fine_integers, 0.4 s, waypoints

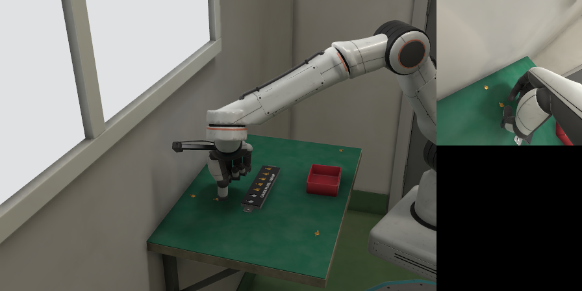R 497 390 18, -1 0 -100, 66 -75 -1, 4, tips 24 48 155, 25 85 157, 9 62 105, -14 57 94, -30 56 84. Camera -288 1255 767, 60 -65 -46, -75 -66 -4
49684,39022,1766,-29395,-11024,202,365,2398,4818,15508,2531,8475,15705,929,6152,10526,-1412,5749,9360,-3040,5563,8426

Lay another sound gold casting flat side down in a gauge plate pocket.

50325,39649,102,-29465,-11051,133,393,2403,4828,15508,2524,8430,15695,923,6169,10557,-1419,5767,9364,-3071,5582,8439
